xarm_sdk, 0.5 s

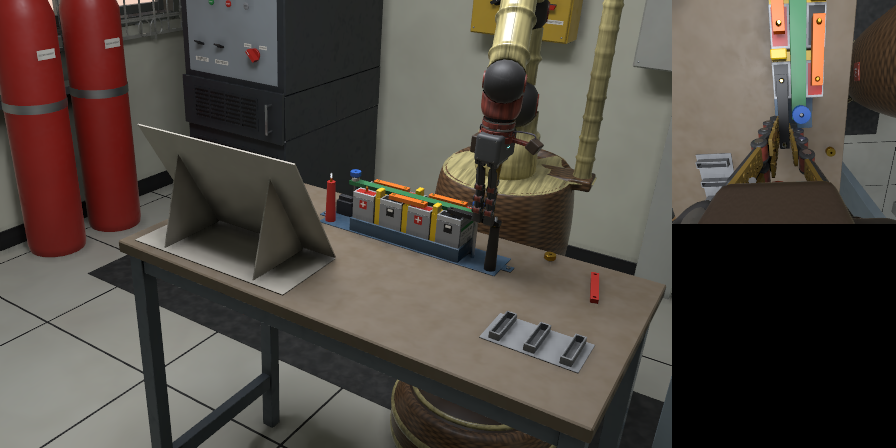R 473 74 129, -1 -2 -100, -99 11 0, 15. Base. Camera 1799 413 713, -80 -42 -42, -47 88 2
arm.set_servo_cartesian([473.0, 73.8, 128.6, 179.7, -0.9, -96.1])
arm.set_gripper_position(96)
base.move(0.0, 0.0, 0.0)

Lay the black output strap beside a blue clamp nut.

arm.set_servo_cartesian([471.7, 72.8, 123.9, 179.7, -0.8, -96.1])
arm.set_gripper_position(0)
base.move(0.0, 0.1, 0.0)
